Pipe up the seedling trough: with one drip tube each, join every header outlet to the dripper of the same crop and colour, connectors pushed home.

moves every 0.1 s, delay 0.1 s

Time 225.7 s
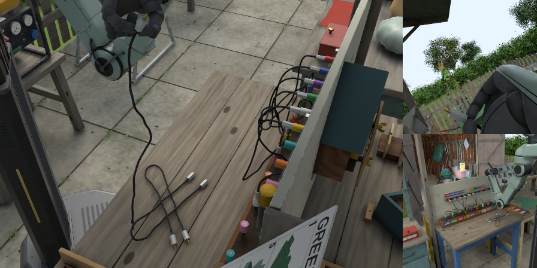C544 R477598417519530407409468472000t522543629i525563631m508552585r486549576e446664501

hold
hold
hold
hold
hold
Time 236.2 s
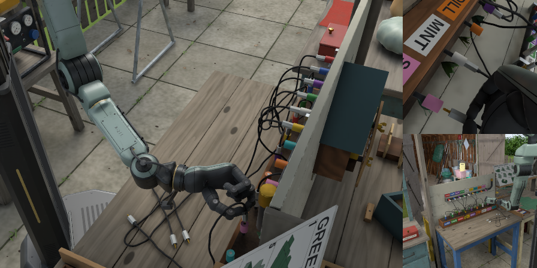C544 R533702401564508423577491563000t522543629i525563631m508552585r486549576e425668490

R500502500
R500503500
R501504500
R501505500
R501506500
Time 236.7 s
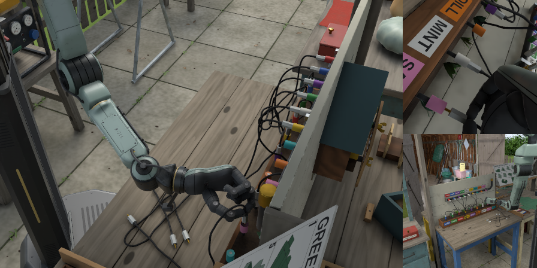C544 R534704401564508423577491563000t522543629i525563631m508552585r486549576e425668489

R502507499
R501508500
R500509500
R499511501t501505498i501494497
R498513502
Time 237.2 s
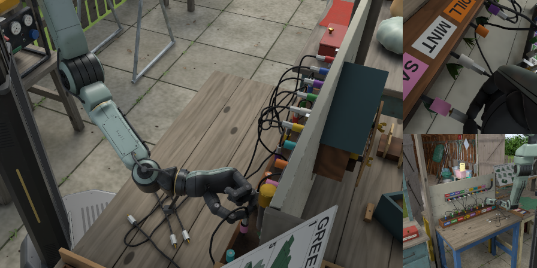C544 R534705400564507423577491563000t521544629i525563631m508552585r486549576e427667488

R498515502t502506497i502492496r500500499
R498517502
R499514501t502508496i502491495m500501499
hold
Rt501509496i501490494r500500499
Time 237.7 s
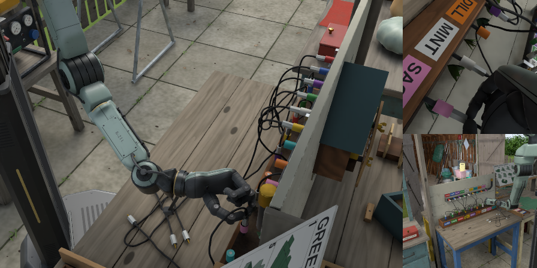C544 R534706401564507423577491563000t521544629i525564632m508553584r486549575e427667487

hold
R499513501t502509495i502489493
R499507500500500501500t502503498i501496496m500500501r500500501
R499501499500500500500t501493500i499510498m500500503r500500503
R499498499t501485500i498519499r500499505
R498497501499500500500t501484500i498520500m500500503
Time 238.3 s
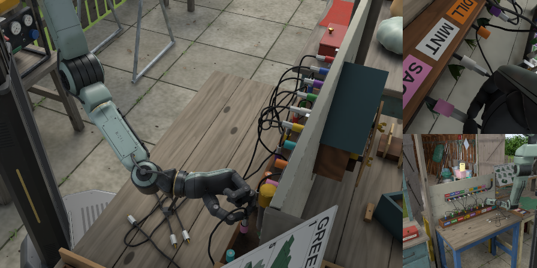C544 R534706400564507423577491563005t522539629i524573630m508553586r487549578e426667488

R491498509t500488501i498512501m500500502
R483500515501502499500t500496500m500500503
R474498510504509497500
R468496498507517494500t500501500
R465499486511524493500
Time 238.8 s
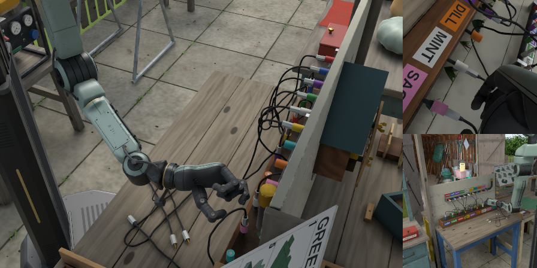C544 R522705403553509416584484552022t522528629i522585631m508553590r487548580e417673500

R465503480514527494500
R471509486515526497500
R477512495515523501500
R484509501512518503500
R491503501507510502500
